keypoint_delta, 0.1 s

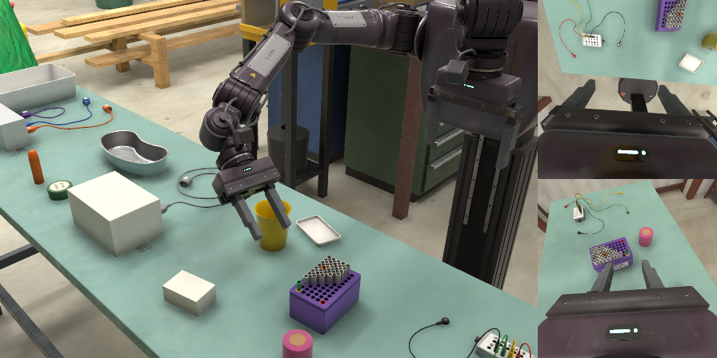R -2 543 801, 45 61 -65, -83 0 -56, 50. L 304 378 775, 0 100 0, -70 0 71, 110. Camera 687, 0 49 87, 100 1 0

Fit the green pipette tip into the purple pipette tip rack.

done
